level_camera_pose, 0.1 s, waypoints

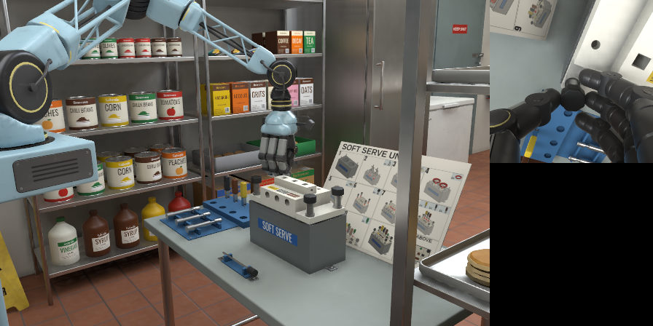R 101 320 1252, 0 100 0, -60 0 -80, 27, tips 0 -25 177, 30 17 177, 0 26 179, -30 16 177. Base. Camera 527, -1 23 97, 100 3 0
R525580563500600500440500420027t500500500i500500500m500500500r500500500 B500500500

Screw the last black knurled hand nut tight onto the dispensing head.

R525578563500600500483500401030t500498499i500503500r500503500 B501500500
